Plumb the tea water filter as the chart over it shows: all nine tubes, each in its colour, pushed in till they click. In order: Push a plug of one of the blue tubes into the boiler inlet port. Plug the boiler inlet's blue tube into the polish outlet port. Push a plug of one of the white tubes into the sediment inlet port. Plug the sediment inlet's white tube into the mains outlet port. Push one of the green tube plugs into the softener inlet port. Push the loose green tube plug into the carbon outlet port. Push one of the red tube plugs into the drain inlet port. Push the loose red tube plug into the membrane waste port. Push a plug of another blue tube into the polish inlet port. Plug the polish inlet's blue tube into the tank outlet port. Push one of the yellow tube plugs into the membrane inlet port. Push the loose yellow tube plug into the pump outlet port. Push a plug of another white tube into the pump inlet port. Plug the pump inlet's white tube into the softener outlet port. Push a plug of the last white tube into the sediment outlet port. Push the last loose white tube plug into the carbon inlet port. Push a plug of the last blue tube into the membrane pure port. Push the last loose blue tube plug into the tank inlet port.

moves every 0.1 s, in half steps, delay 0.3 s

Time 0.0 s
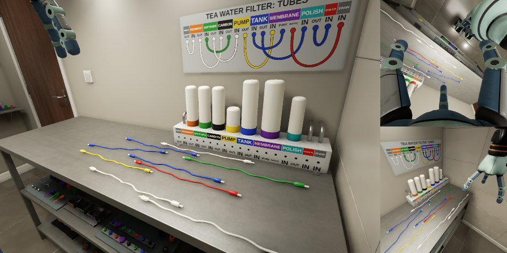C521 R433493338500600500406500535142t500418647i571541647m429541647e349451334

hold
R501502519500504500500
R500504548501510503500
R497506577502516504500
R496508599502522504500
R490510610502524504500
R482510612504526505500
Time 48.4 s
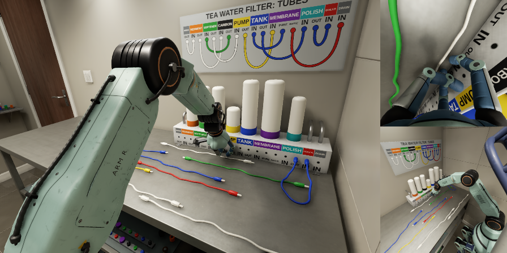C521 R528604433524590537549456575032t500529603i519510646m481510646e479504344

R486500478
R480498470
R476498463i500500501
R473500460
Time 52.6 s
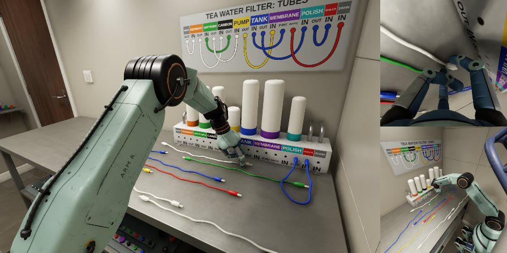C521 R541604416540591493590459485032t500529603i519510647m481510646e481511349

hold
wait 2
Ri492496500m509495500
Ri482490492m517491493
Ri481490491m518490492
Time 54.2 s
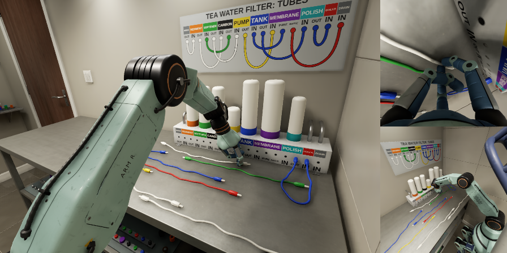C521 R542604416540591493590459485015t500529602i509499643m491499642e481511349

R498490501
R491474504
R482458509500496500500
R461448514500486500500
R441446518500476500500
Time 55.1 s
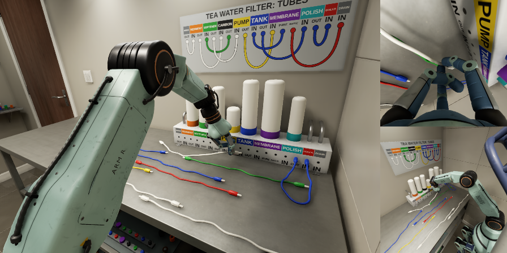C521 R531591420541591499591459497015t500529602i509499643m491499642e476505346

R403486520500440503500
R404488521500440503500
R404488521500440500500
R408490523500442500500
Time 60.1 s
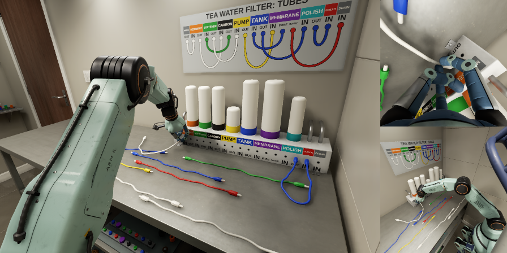C521 R481595461518591538539458582018t500529602i509494641m491494641e462510356

R506502508502500499500
R509502513506502495500
R510502517512504493500
R513500521517504493500
R515500524518504491500
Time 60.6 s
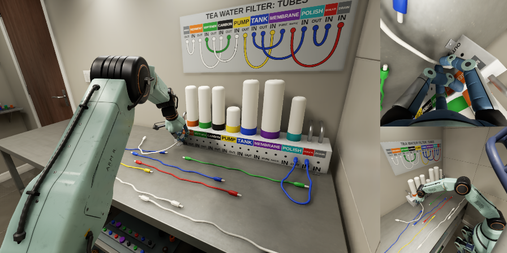C521 R481595461518591538539458582018t500529602i509494641m491493641e462510356

R515500527518504491500
R513502525514502492500t500500499
R513500525512502493500
R515500527509502496500
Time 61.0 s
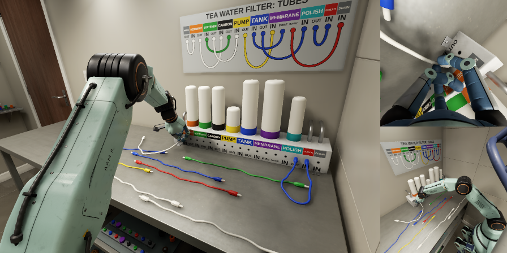C521 R483595463524585546539448576023t500529603i510489639m492489639e461509355

R516500528t500500501
R516500528
hold
hold
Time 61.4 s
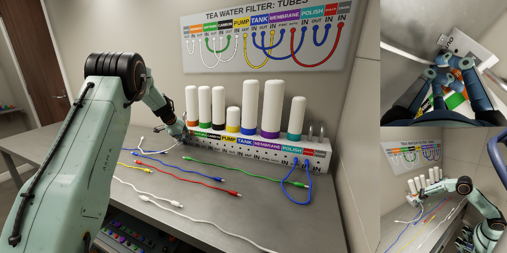C521 R483595465528581551538442572029t500529602i509484636m491483636e460508354

R508502514
R502502503
R498502497503500500500
R494502492
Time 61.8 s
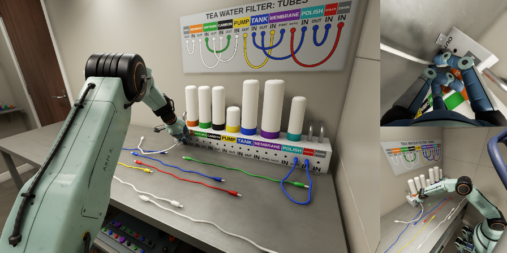C521 R484595465528581551538442572031t500529603i509482635m491481635e460509355

R496500491
R496500491500500500500
R495498494
R498498497i481502490m518503491
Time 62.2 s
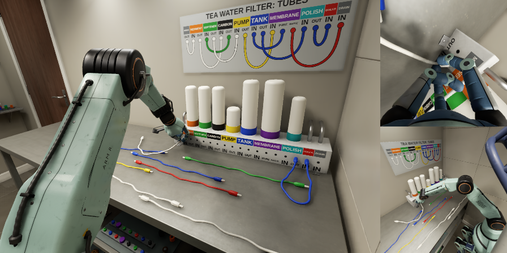C521 R482595463528581552538441571021t500529603i509490640m491490639e460506353

Rm519501490
Ri480500489
hold
Rt500500499i480499488m520500489
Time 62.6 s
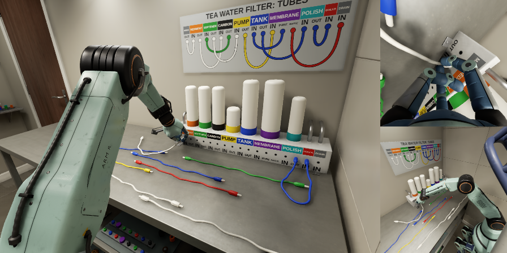C521 R481595461527581552538441571016t500529603i509496642m491496642e460505351

Ri503503500m496504501
Ri510506499m490506500
Rm490506499
R499500498t500500501i510507500m490507499
Ri507508504m492509504
Ri502507505m498507505
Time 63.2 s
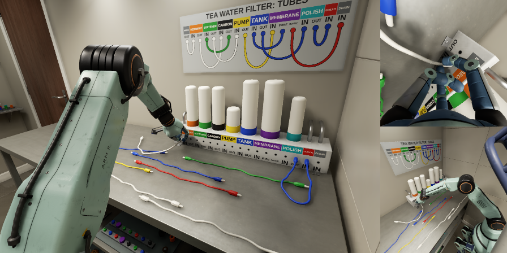C521 R481595461527581552538441571022t500529602i513500641m486499642e460505351

Ri499505504m501505504
Rm503502502
Ri498501501m503501501
hold
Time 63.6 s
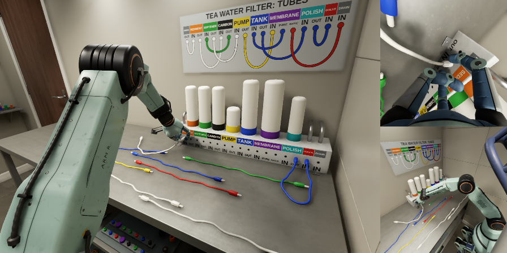C521 R481595461528581552538441571034t500529603i521508645m478509645e460505351

hold
R478482511500496500500
R453464524500488500500
R428466538500476500500
R411478548500462500500
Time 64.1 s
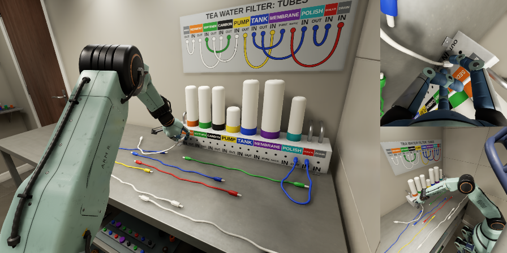C521 R481595461528581552538441571032t500529603i519510647m482510647e460505351

R403490554498454501500
R400496556498450501500
R401498558500448500500
R401500558500450500500
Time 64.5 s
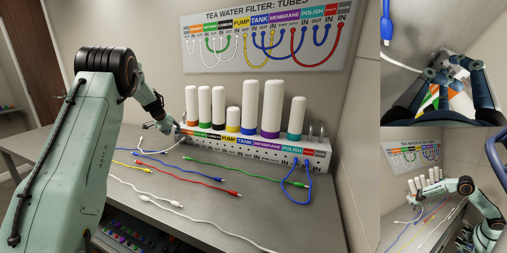C521 R467589469518581556525441577032t500529603i519510647m482510647e456506353

R402506555500452500500
R406512552501458502500
R425518543501472502500
R447522532500486500500
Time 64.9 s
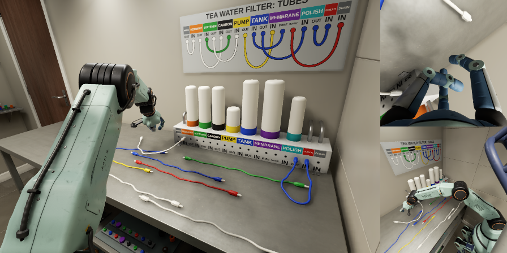C521 R444588481497582557495443582032t500529603i519510647m482510647e451515361

R470516517500494500500
hold
R500498500
R500500500501500502500
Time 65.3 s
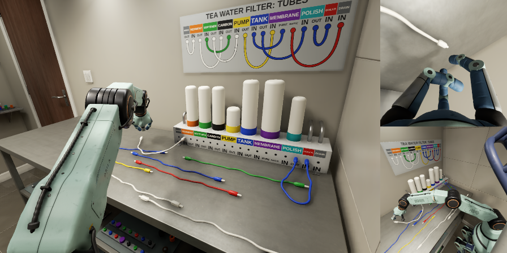C521 R427591490485582555477443579032t500529603i519510647m482510647e445530370

hold
hold
hold
R492520489490506497500
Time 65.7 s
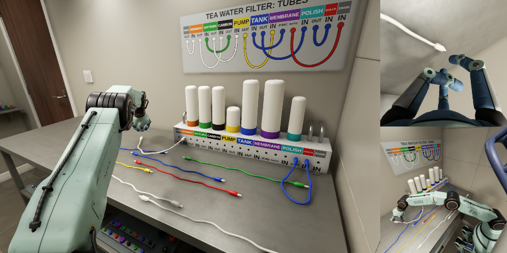C521 R426592491484582555477443578031t500529603i519510647m482510647e445531370

R482538479484512495500
R481546481486512495500
R491546487490508497500
R498536494
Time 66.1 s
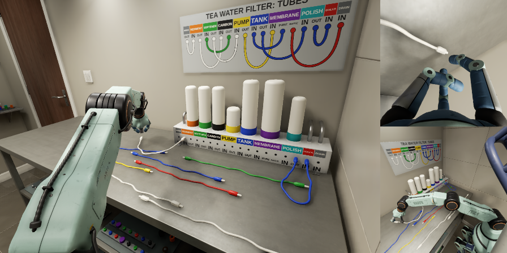C521 R425595489486584552479446582032t500529603i519510647m482510647e444532370

R499526498
R500514500
hold
R500504500
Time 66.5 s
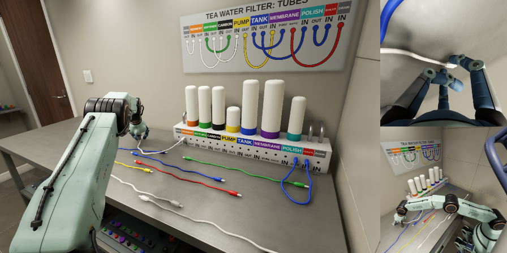C521 R423604487490588547482452586031t500529603i519510647m482510647e441535372

Ri499500500m500501500
hold
hold
hold
R503500500
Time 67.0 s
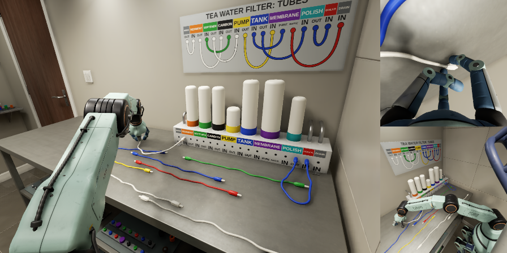C521 R423605486490587548482451585032t500529603i518511647m482511647e441535372

R503496500i500499500m500499500
R501494502i500498500
Ri500499500
hold
R500500500i500501500
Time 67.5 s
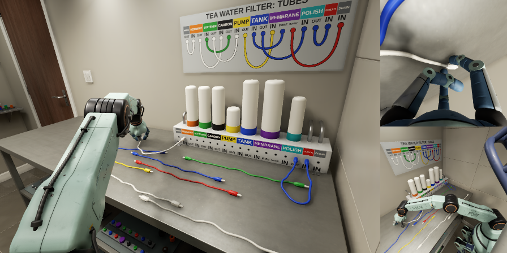C521 R423604487490588547482452586031t500529603i518510647m482511647e441535372

Ri491495500m509495500
Ri482490492m517490492
Ri482490491m518490491
Ri482490488m518490488
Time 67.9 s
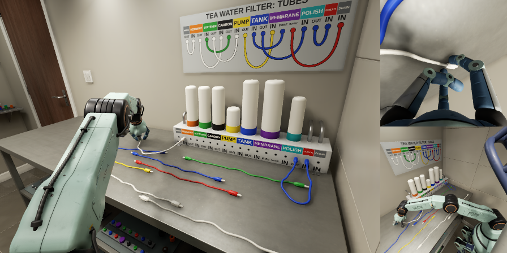C521 R423604487490588547482452586031t500529603i518510647m482510647e441536372

Ri479492486m521492486
Ri479495486m521495486
Ri480498487m520498487
Rt500500499i480499488m520499488
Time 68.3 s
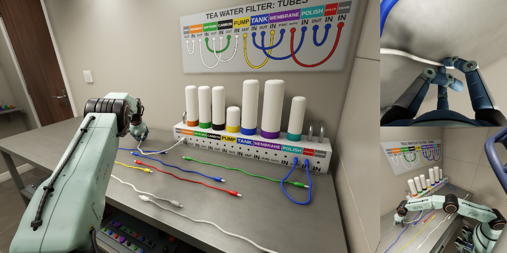C521 R423604487490587547482452586016t500529603i509500643m491500643e441536372

Rm519499489
Ri481499489
hold
hold
R500496500
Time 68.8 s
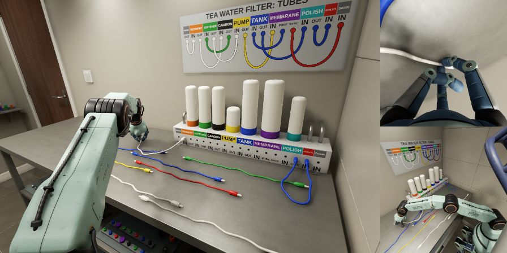C521 R423604487490587547482452586016t500529602i509499643m491499642e441536372

R502490499
R508474494
R518460487500502500500
R532450469500510500500
R544448452498518501500
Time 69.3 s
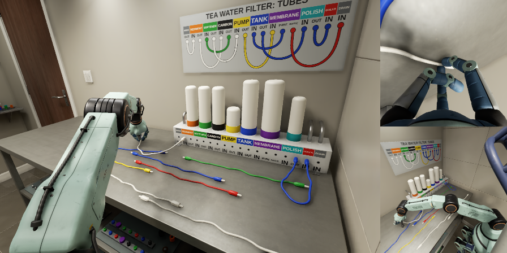C521 R423603487490587547482452586015t500529602i509499643m491499642e441535372

R554460435498526501500
R560478426497532500500
R560490419497536500500
R560496416497538500500
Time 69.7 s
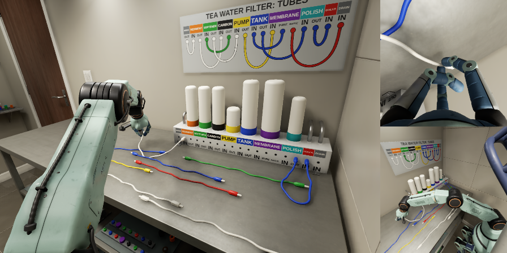C521 R430593480493587548488451587015t500529602i509499643m491499642e445522365

R561500418497538500500
R563502424497538500500
R573504444497540500500
R580508471497536500500
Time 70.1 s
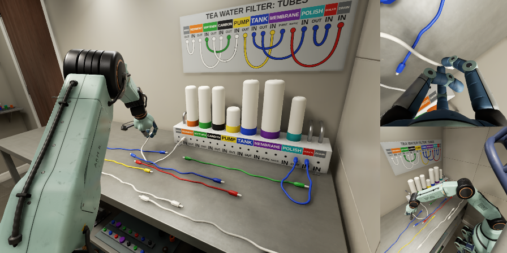C521 R443590463506588548511452587015t500529602i509499643m491499642e450505352

R574514510497524500500
R558516542499514498500
R540514548
R524510537
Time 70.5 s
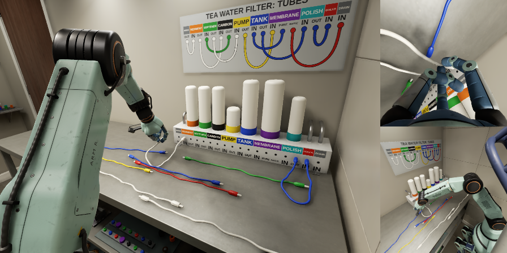C521 R459591451518588543535453581015t500529602i509499643m491499642e454499345

R511504519
R503500508
R500500503
hold
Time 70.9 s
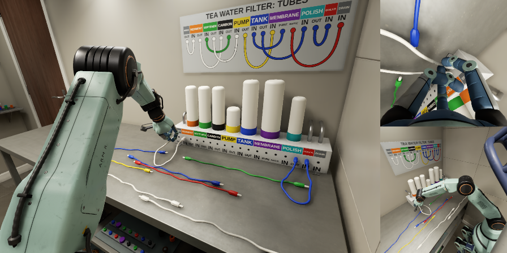C521 R469594459521589541540453579015t500529602i509499643m491499642e456506353

hold
hold
hold
hold
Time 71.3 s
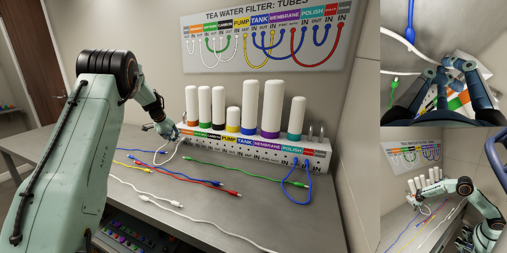C521 R469594460522588542540453579015t500529602i509499643m491499642e456507353

R505502506498500501500
R509504508497500502500
R510506507
R509504506
R507504502
R504504502
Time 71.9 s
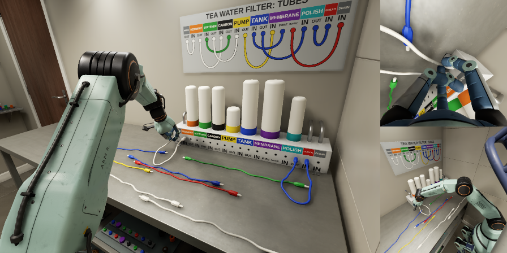C521 R470594461521589541540454579015t500529602i509499643m491499642e456508355

R504504502
R504502502
R504500505
R503498508
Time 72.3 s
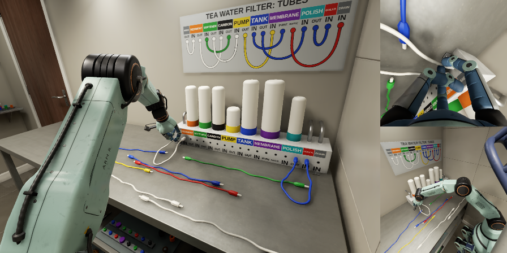C521 R472595462521589540540455579015t500529602i509499643m491499642e457509355

R503498510
R507498512
R508500514
R509500516
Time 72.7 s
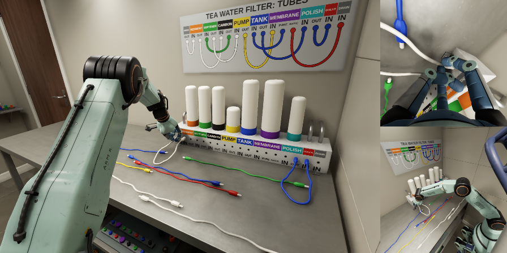C521 R472596463521589540540455580016t500529602i509498643m491499642e457510356

hold
hold
hold
R508500511506500498500
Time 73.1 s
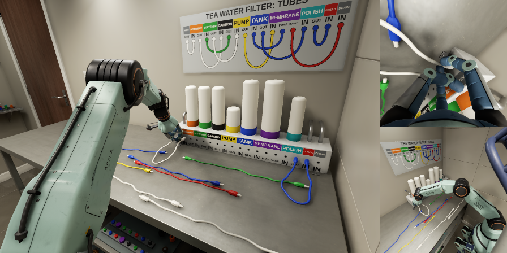C521 R473596465520589540540455580017t500529602i509495641m491496641e458512358

R510500517511502494500
R513498521514502492500
R512500523514502492500i481507493m518507493
R513500525515502494500i481507492m519507492
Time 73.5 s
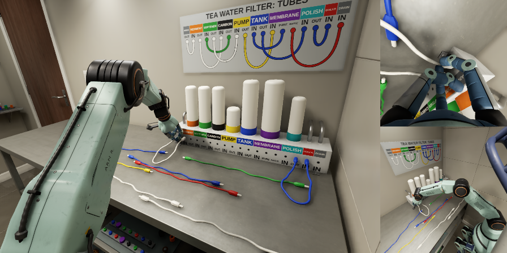C521 R474596466521589541540454579018t500529602i509494641m491494640e458512358

R512500523514502495500m519508493
R513500525511502494500t500500501
R515502527509500496500
R515502527
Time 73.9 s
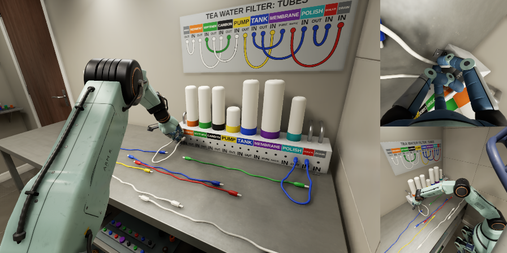C521 R475595468526584548539445574023t500529602i509488638m491489638e457511357

R515502527
hold
hold
hold
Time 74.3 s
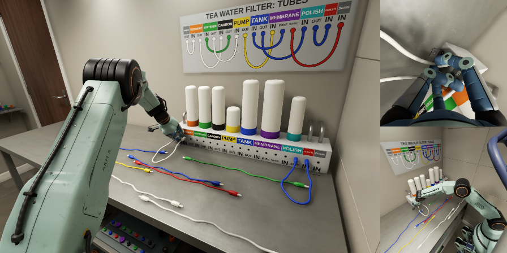C521 R476595469528581552539441571029t500529603i509483635m490483635e457511357

R507502512
R501502502502500499500
R498504494
R494504489500500500500
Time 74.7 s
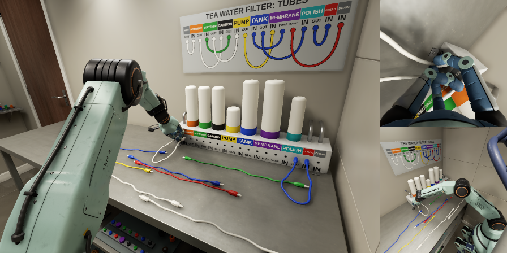C521 R476595470528581552539441571030t500529603i509483635m490483635e457512358

R494502489
R496500491
R495500494
R496500495
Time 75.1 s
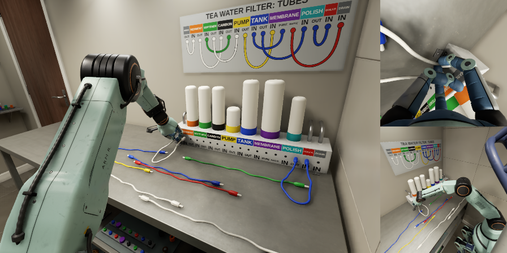C521 R474595467528581552539441571019t500529603i509493640m491493640e457509356

Rt500500499
R499498498
Ri481499488m520499489
hold
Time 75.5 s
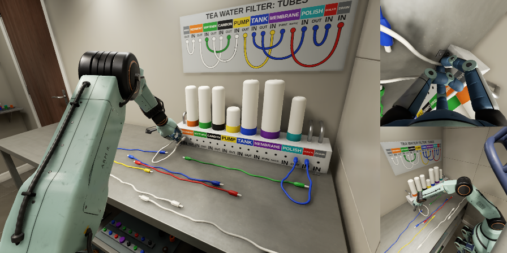C521 R474596465528581552539441571016t500529603i509497642m491498642e456508354

Ri502503500m498503500
Ri510506499m490506499
hold
Ri510505498m490505498
Ri507507503m492507503
Ri502506505m498506505
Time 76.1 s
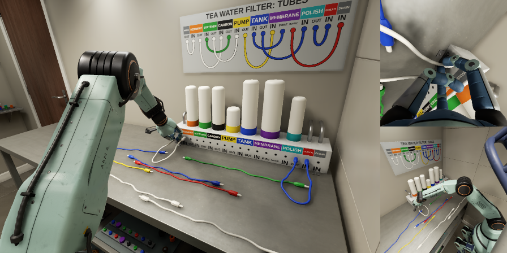C521 R473595465528581552538441571021t500529602i513501641m487501641e456507354

Ri499505505m502505505
Ri497502503m503502503
Ri498501501
Ri499501501
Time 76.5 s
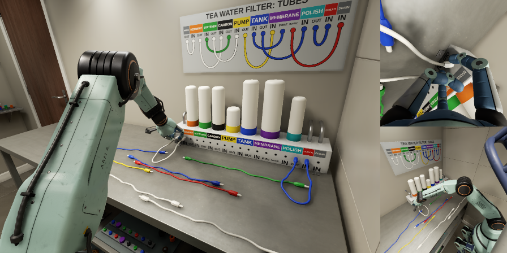C521 R473595465528581552538441571034t500529602i521508644m479509644e456507354

hold
Rm501501500
hold
R502496496t500500501
R509480481498490501500
R518464464497476502500
R524468458494460502500
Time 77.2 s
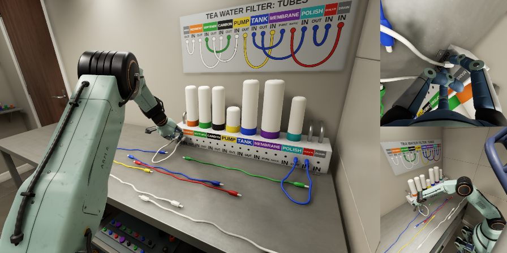C521 R473595465528581552538441571032t500529602i519511647m482510646e456507354

R524480462494452502500
R523488468494446502500
R523494471493444500500
R521496472493440500500
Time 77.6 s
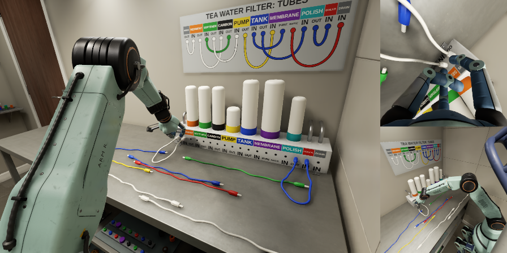C521 R476590459518582554526443578032t500529603i519511647m482511646e460501347

R521496472493434500500
R521496472493428498500
R523498473493426498500
R523500473492426496500
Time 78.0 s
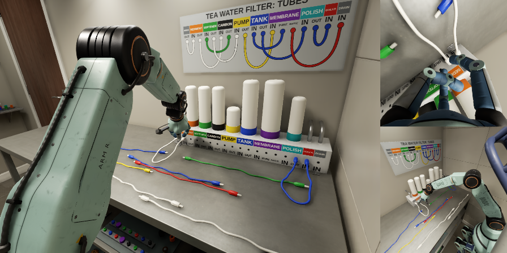C521 R481588452495585553492447585032t500529603i519511647m482511646e466498342

R523502471494426495500
R523502471494426495500
R522504469494428495500
R522510466495432494500
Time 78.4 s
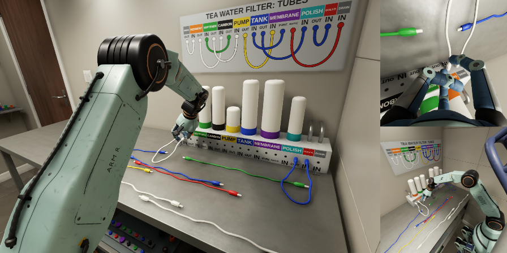C521 R485588445472588539448452571032t500529603i519511647m482511646e474503345

R522516462498450494500
R519522461499468496500
R511516474499482498500
R506508491
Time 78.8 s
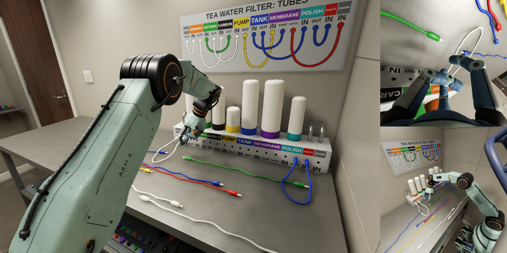C521 R490589438461590517417457535032t500529603i519511647m482511646e479511350

R502502499
R499500498499500498500
hold
hold
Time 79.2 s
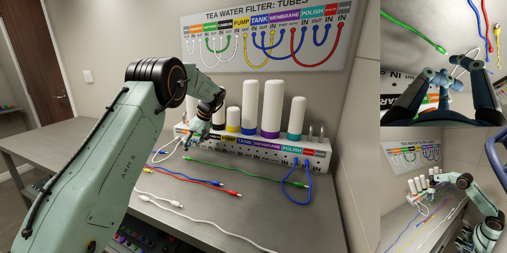C521 R493592432460591510412459522032t500529603i519511647m482511646e481512350

hold
R507522490500506500500
R512542479500512500500
R511548482500512500500
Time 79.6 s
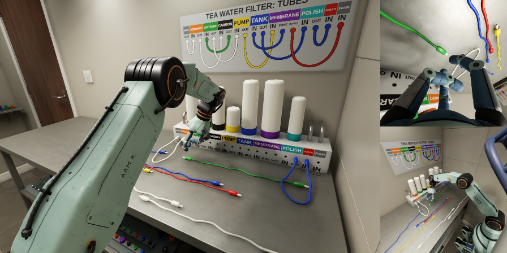C521 R493592432461591510411459522032t500529603i519511647m482511646e481512350

R506544488500508500500
R504534495
R502524499
R500514500
